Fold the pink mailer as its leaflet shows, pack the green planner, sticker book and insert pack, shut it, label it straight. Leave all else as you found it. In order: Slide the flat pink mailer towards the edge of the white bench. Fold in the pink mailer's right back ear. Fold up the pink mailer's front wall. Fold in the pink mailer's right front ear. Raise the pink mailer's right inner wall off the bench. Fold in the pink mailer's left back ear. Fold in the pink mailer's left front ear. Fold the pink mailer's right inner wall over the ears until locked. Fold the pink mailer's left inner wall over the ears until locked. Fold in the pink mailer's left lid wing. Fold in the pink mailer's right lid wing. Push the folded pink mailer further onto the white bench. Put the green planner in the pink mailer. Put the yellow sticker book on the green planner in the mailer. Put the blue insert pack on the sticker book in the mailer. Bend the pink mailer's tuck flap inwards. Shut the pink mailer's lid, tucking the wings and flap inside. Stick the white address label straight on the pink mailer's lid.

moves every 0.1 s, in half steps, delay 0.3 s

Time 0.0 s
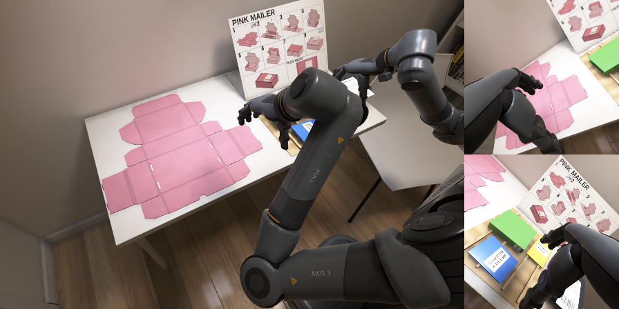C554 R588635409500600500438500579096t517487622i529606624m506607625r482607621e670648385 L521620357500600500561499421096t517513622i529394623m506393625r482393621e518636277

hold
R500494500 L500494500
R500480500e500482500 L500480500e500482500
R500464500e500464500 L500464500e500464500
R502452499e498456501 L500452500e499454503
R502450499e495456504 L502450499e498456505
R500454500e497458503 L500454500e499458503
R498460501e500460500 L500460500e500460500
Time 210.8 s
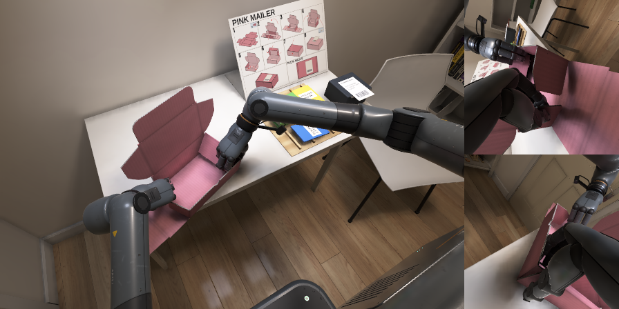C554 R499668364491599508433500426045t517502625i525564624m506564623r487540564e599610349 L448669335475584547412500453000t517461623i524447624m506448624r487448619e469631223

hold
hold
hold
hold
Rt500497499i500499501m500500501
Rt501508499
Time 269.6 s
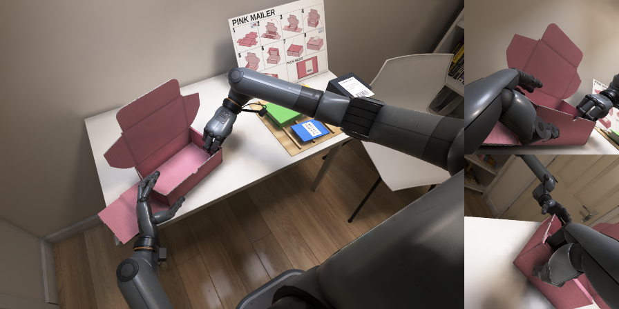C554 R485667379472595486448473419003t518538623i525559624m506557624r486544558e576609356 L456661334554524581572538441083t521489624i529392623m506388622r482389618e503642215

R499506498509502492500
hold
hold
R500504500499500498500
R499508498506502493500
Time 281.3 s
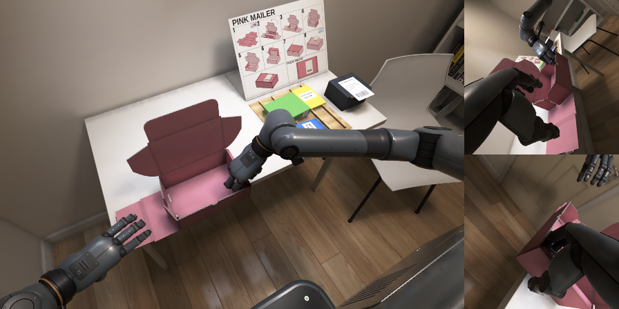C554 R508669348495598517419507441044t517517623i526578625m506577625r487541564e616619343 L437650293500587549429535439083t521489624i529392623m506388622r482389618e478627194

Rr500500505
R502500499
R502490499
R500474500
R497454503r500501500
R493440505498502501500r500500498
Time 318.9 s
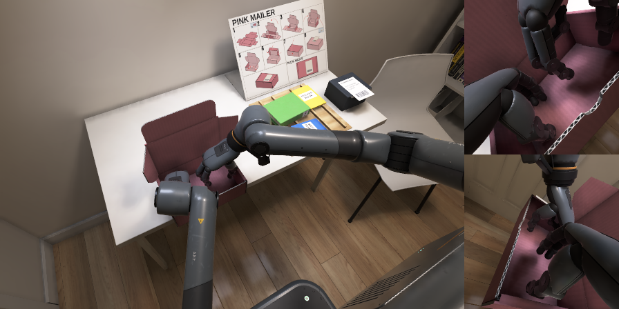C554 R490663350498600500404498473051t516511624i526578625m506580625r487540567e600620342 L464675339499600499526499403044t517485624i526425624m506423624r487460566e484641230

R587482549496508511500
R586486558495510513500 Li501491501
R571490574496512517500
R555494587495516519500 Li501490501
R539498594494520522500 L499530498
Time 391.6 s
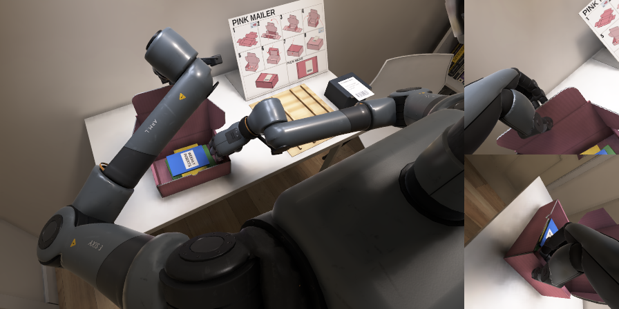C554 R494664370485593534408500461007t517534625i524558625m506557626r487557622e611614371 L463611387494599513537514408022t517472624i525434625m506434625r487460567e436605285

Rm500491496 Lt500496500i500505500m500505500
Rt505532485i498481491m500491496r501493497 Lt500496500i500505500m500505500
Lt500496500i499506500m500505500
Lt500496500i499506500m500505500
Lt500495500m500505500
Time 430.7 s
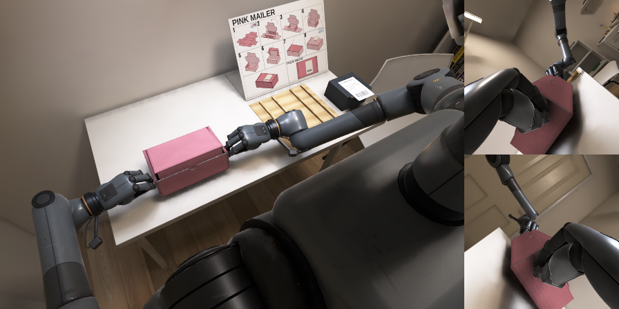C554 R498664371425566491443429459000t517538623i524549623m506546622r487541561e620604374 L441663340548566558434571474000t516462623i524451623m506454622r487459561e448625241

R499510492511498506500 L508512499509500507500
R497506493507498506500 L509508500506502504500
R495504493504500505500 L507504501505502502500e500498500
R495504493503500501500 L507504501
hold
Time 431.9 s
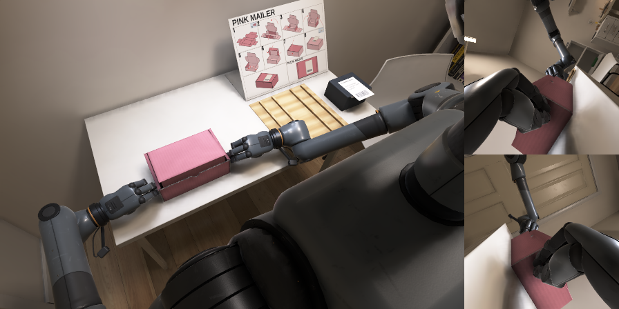C554 R500669369420560501449432448000t516538623i524550624m506547623r487541561e623610369 L442668338543560568429568485000t516462623i524450624m506453623r487459561e452627240

R537484521i500499499 L483476492486492504500i500501500
R534478518t500502500i500499500 L489458496479486507500t499498499
R520484511i500499500 L497448497474484509500
R508494503 L500442500471484508500e478452450
Rt500502499i500498499 L502444504471482508500t500498500
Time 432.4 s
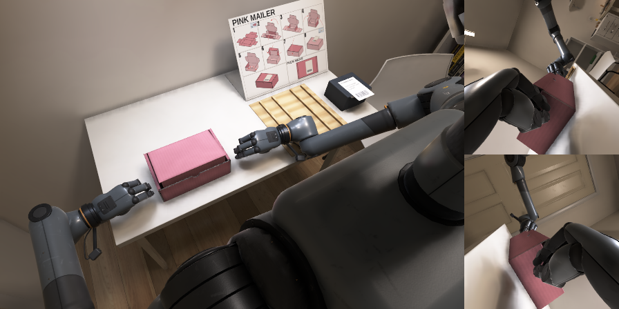C554 R507666372420560500449432448000t517539622i524552624m506549624r487541561e627606369 L438665336539565565428566477000t516461623i524448625m506451624r487459561e451626238

L505450507471484508500i500501499
Rt500503499 L519458514469486509500t500497500
L533468521467488510500
L542474525470488511500i500502500
L542478527470488511500m500501500
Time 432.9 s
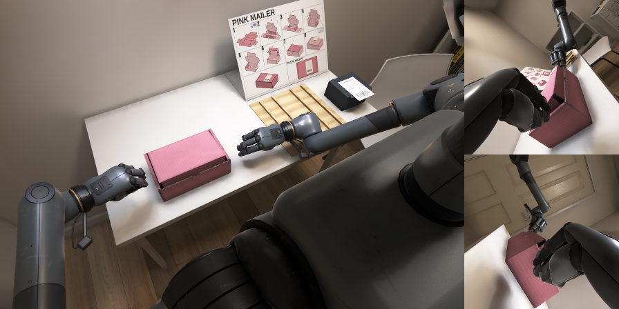C554 R508665373420560500449432448000t517540622i524551624m506550624r487541561e629604370 L438651336524584549429549450000t516460623i524448624m506450624r487459561e445613226

Rm500499500 L544482527470490511500t499498499e460442528
L544486527470492511500
Rt501503500i500498500 L544498527474492509500
L545508528477492508500i500502499
L546514530482494508500
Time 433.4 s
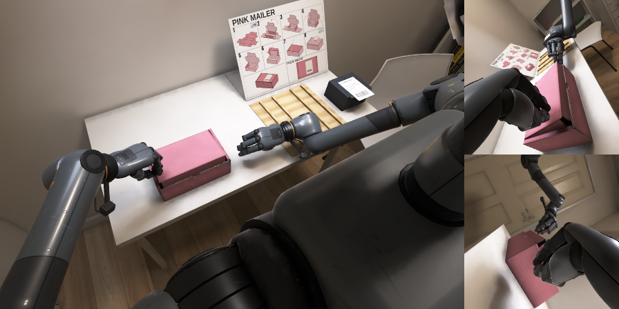C554 R508665373420560500449432448000t516540623i524552624m506550624r487541561e629604370 L449645343511597523430524432000t516460623i524448625m506450624r487459561e435598229

Ri500497499 L545516528483496507500i500502499
L539514524485496506500
L528510518489498505500
L515506509
L505502502498500501500
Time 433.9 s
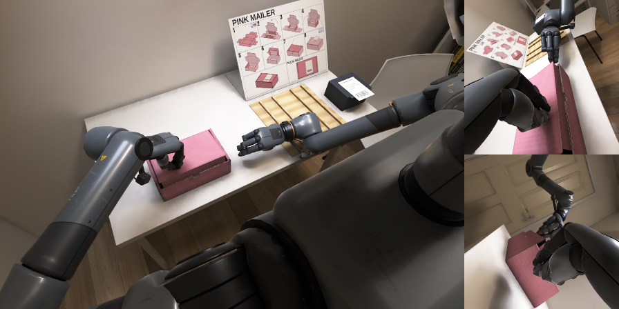C554 R508665373420560500449432448000t517540623i524552625m506549624r487541561e629604370 L460648350502600504433504426000t515460623i524449624m506451624r487459561e430597242

hold
hold
hold
L500504500
L500510500
L500512500
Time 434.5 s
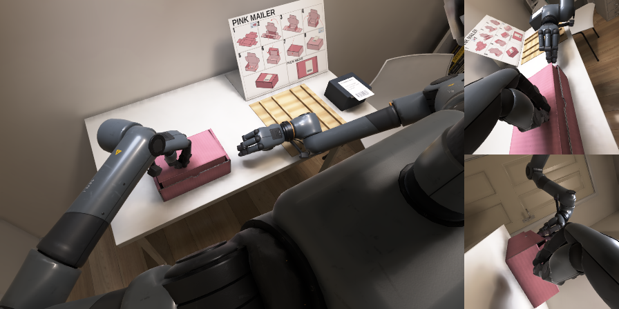C554 R508665373420560500449432448000t517540623i524551625m506549624r487541561e629604370 L463649351500600500434500425000t515460623i524449624m506451624r487459561e430600248

L500512500
L500512500
L500512500
L500512500
L503512501
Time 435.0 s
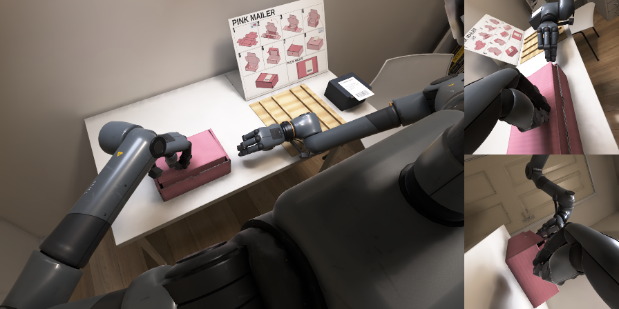C554 R509665373420560500449432448000t517540623i524551625m506549624r487541561e629604370 L463652351500600500434500425000t515460623i524449624m506451624r487459561e430601248

L501512502501498502500t501490497i500505498m500503498
L501512502t502486495i499507497m500505497r500499499
L500512500t502486495r500499497
L500514500
L500514500r500499497
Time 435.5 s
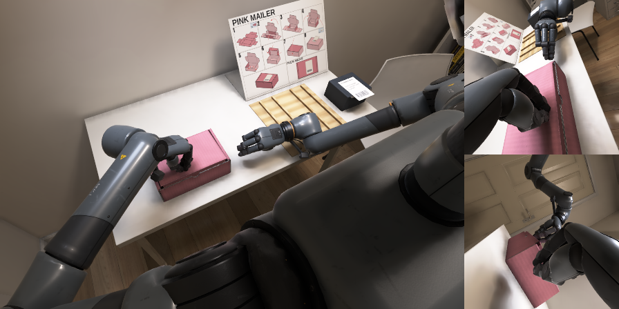C554 R508665373420560500449432448000t517540623i524551625m506549624r487541561e629604370 L463655352500600500434500425000t515460623i524449624m506451624r487459561e431602248

L500512500t502486495m500505497
L501512502t503483493i499509496m500507496
L501510502t504481492i499510496r500500499
Lt504479491i499511495m500508495
Lt504476489i499512494m500510494
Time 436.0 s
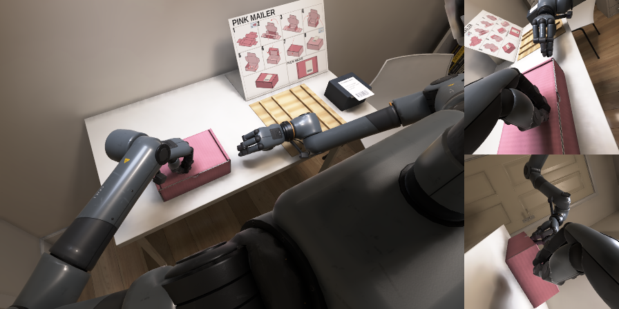C554 R509665373420560500449432448000t517540623i524551625m506549624r487541561e629604370 L464658352499600500434500425000t516458623i524450624m506451624r486457557e431603248

Lt505474488i499514494m500511494
Lt505472486i499515493m500512493
R505490507t500500499i500500499m500502500r500500501
R515470513t500491500i501508500m500512501r500499503e514470507
R522454521498504496500t500482501i502518501m500518502r500499505
R526446524495510489500t500480500i502519500m500519500r500499505
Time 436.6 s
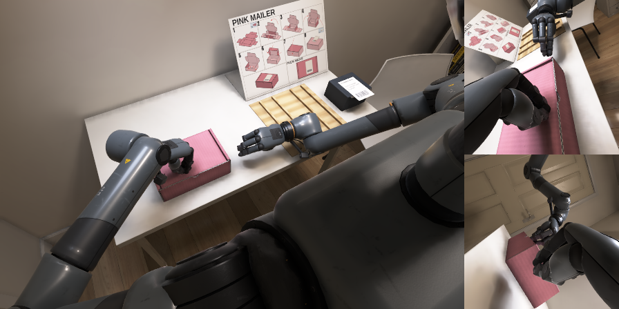C554 R509665373420560500449432448000t517540623i524551625m506549624r487541561e629604370 L464658352499600500434500425000t516457622i524450624m506452623r486457556e432604248

R526448524493518483500t500486500i501515500m500516500
R521454524489522479500i501509499m500509499
R520458520488524477500
R518458521488526477500i500502500
R518460521488526477500
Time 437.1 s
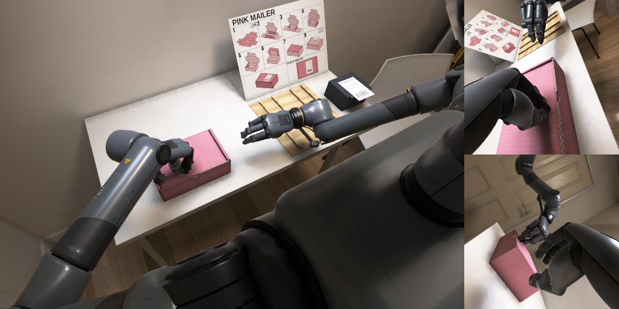C554 R515653378425565505440434455033t517521623i526570625m506571625r487540566e637593369 L464658352499600500434500425000t515457622i524450624m506452623r486457556e432604248

R518462521488526477500
R520462522488526477500
R524462525489526479500
R534466533488528483500
R546472545488532488500
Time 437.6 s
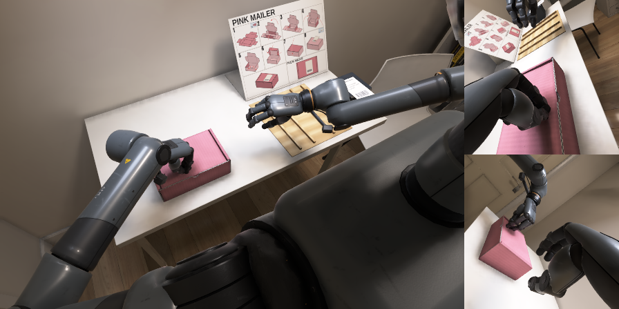C554 R520643384443581512418446479040t517518623i526575625m506575624r487540567e645582364 L464658352499600500434500425000t515457622i524451624m506452623r486457556e432604248

R556476554490534491500
R560478559491536493500
R561478561491536493500
R561478561491536493500
R561478561491536495500
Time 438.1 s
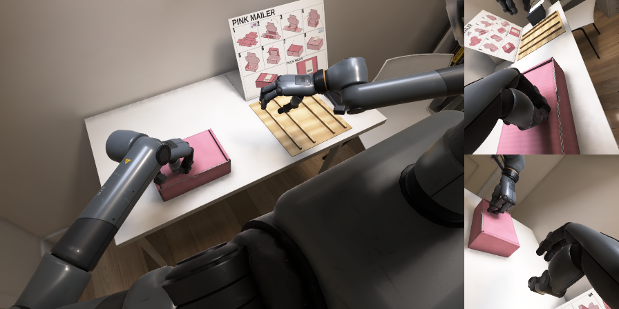C554 R532634393460590516410458509040t517518623i526575625m506575624r487540567e652574357 L464658352499600500434500425000t515457622i524450624m506452623r486457556e432604248

R560478559491534495500
R561478561491534493500
R560478559491536493500
R565480555491536495500
R574486549494532496500
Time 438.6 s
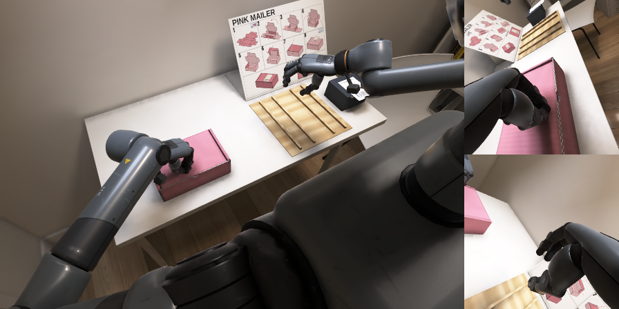C554 R549628409471594519416465542040t517518623i526575625m506575624r487540567e657564348 L464658352499600500434500425000t515457622i524450624m506452623r486457556e432604248

R584498538498530496500
R596512526502526499500
R603522516505524502500
R606524513505524502500
R605524511505522502500
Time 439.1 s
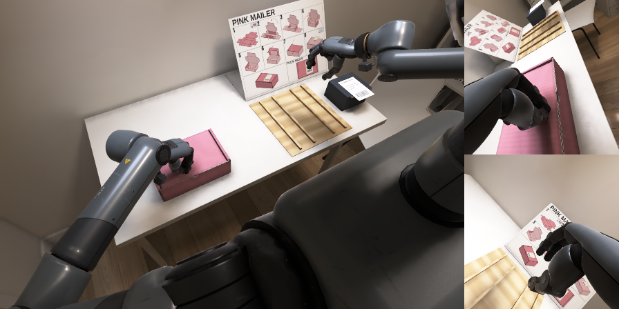C554 R568625422480596520432472568040t517518623i526575625m506575624r487540567e661564340 L464658352500600500434500425000t515457622i524451624m506452623r486457556e432604248

R603524512508522503500
R603526512508524503500
R605526511505524502500
R605526511505522502500
R603524512506522504500
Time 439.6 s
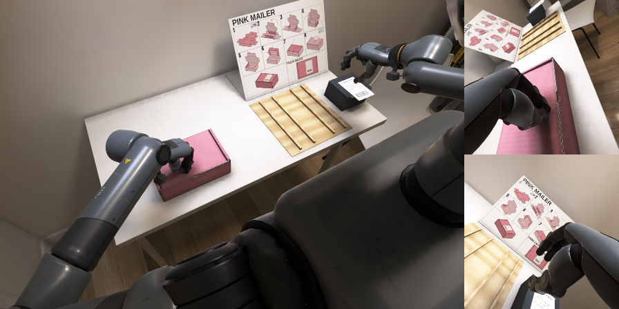C554 R596631426482594529449466579040t517518623i526575625m506575624r487540567e668578321 L464658352499600500434500425000t515457622i524450624m506452623r486457556e432604248

R592522510506520504500
R573518507503516503500
R546512506502510499500
R519506505
R503502501500502500500
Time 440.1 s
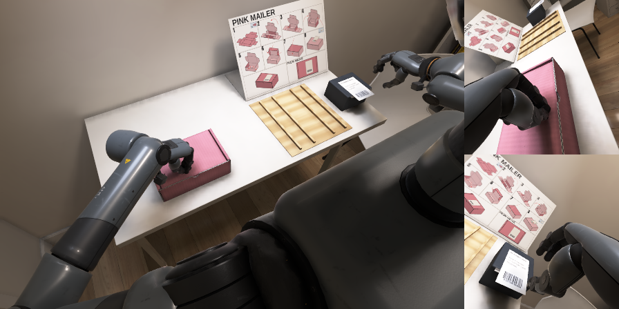C554 R624637430486592537468460586040t517518623i526575625m506575624r487540567e668586308 L464658352499600500434500425000t515457622i524450624m506452623r486457556e432604248

hold
hold
hold
R497500503
hold
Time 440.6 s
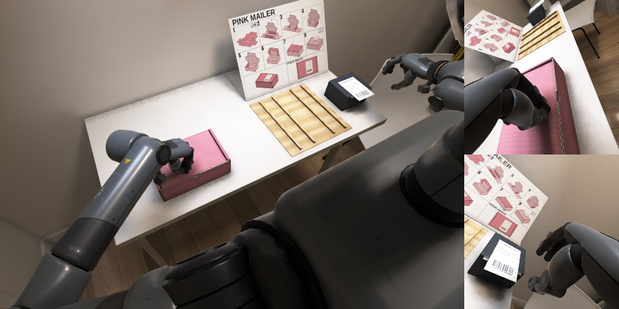C554 R630638430487591539472459587040t517518623i526575625m506575624r487540567e667588306 L464658352499600500434500425000t515457622i524450624m506452623r486457556e432604248

R496500502
hold
hold
hold
R498506501502494506500t500505500i500495500m500495500 L500496500t505477489i499510495m500507495r500500501
R497510497506490508500 L499482498t502500499i501492501m500490501r500501504
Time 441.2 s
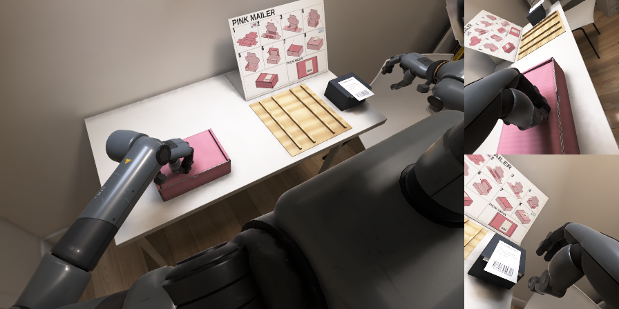C554 R630638430487591539472459587040t517518623i526575625m506575624r487540567e667588306 L464658352499600500434500425000t515457622i524450624m506452623r486457556e432604248

R498506490516488506500t500505500i500495500 L488464498502500499500t501523502i503473502m500472503r500502508
R498500486527484506500t500504500i500496500m500496500 L473456492t500531502i503465501m500470502r500500507
R492504492529482507500t500501500i500499500m500499500 L450460485502498499500t500532501i502475499m500479500r500500506
R485510506527480512500t501510498i500495499m500495499r500500498 L428468479501496497500i501488499m500486499r500501503
R475520524521480519500t500501500i500499500m500499500r500501500 L417472479501496497500i500497499
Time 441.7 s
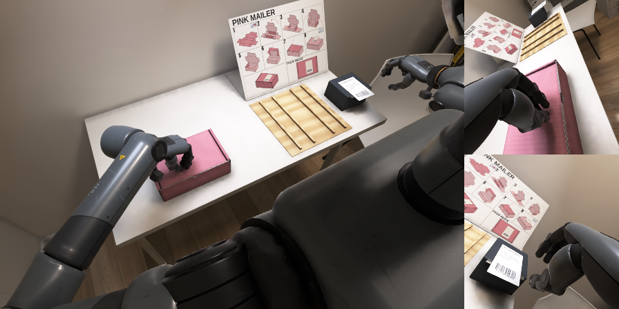C554 R629639429480587545468450581030t517523623i526570625m506570624r487540567e668587305 L462653352500600501434500425016t517466623i525434626m506435625r487459562e431602247

R471528534515480524500t501508498i500495499m500496499r500500499 L413472481501496497500t500503500r500501501
R473532534509478526500t499497501i500501501m500501501r500500501 L413474481502496499500
R479534522504478529500 L419474479502496499500
R490536502499476529500 L433478481
R503534481496476526500 L452486486499498498500
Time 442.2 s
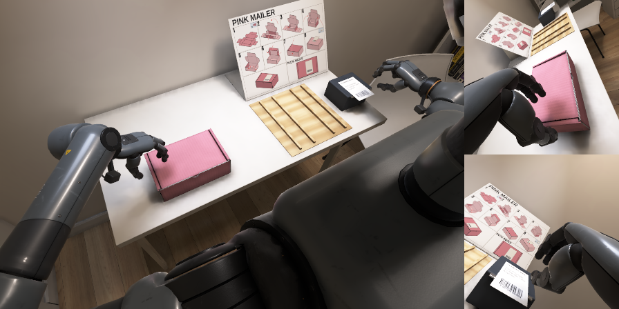C554 R623643434457571556465430562019t517530622i525565624m506566624r487540566e667589312 L442644346502600502437503423060t517492623i527415625m506415625r487460567e429593240

R516532456493476523500 L475492493500498500500
R524532444494476522500
R514532463506480519500
R500536491517486519500
R490538511520494515500
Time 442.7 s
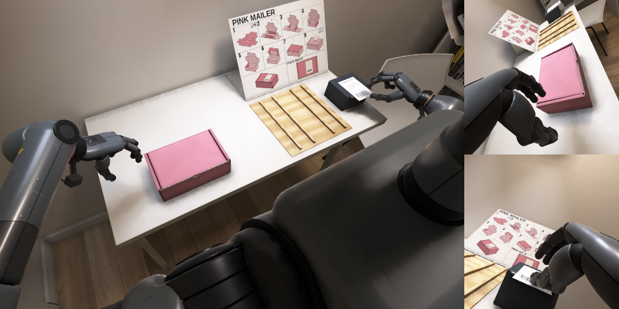C554 R623652429431559542469424557024t517527624i525567625m506567625r487540567e664589328 L428640343502600504439504421060t517492624i527415625m506415625r487460567e429589238

R484536518518498512500
R482522523512500508500
R483512527
R489504524
R490502517
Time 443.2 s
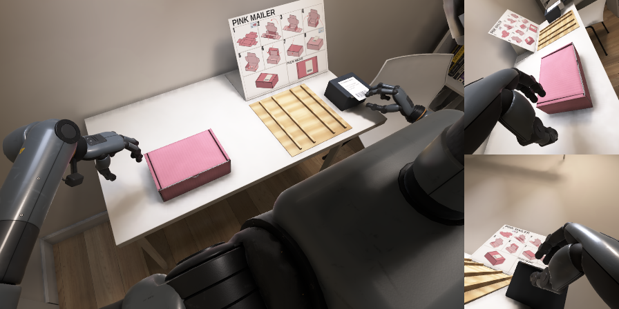C554 R622660429420542543477412542024t516526624i525567625m506567625r487540567e656606334 L428640343502600503438504421060t517492624i527415625m506415625r487460567e429589238

R495500509
R499500503
hold
Rr500500501
Rt500503500i500496500m500497500
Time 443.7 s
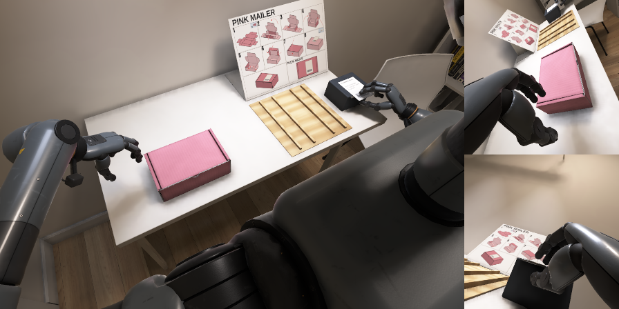C554 R619661434420541543477412542024t516526624i525567625m506567625r487540566e652611338 L428640343502600503439504421060t517492624i527415625m506415625r487460567e429589238

Rt500505500i499493500m500495500
Rt500505500m500494500
Rt500505500i499493500m500494500
Rt500505500i499493499m500500499
Rt500505500i499493499m500500499
Rt500505500
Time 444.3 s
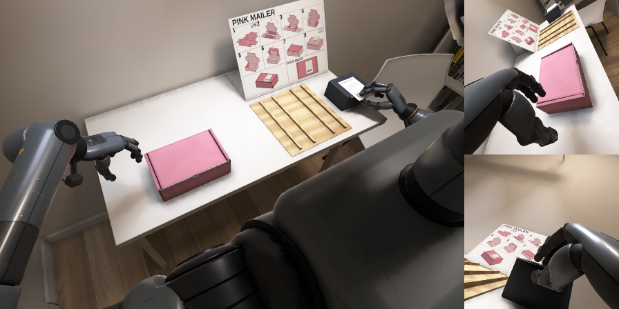C554 R619661434420541543477412542014t517531624i525561625m506563625r487540567e652611338 L428640343502600503439504421060t517492624i527415625m506415625r487460567e429589238

Rt500505500i500499500
Rt500505500
Rt500505500i500499499
Rt501502499i500495499m500498500r500500499
Rt501504498i499494498m500497499r500500498
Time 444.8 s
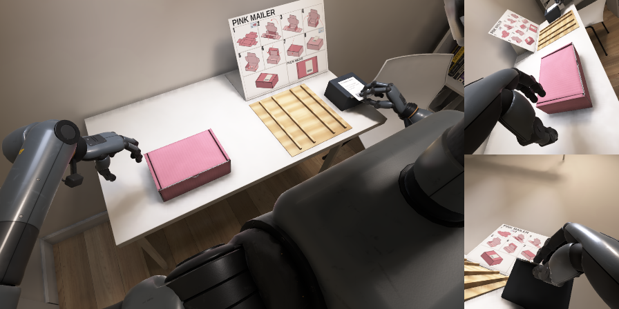C554 R619661434420541543478412542005t517538624i524557625m506563625r487540567e652611338 L428640343502600503439504421060t517492624i527415625m506415625r487460567e429589238

Rt501505498i499493498m500496499r500500497
Rt501507498i499492498m500495499r500500497
Rt501508497m500495498r500500497
R500502500t501509497i499492497r500500497
R500496500t501508497r500500497
R500488500r500500497
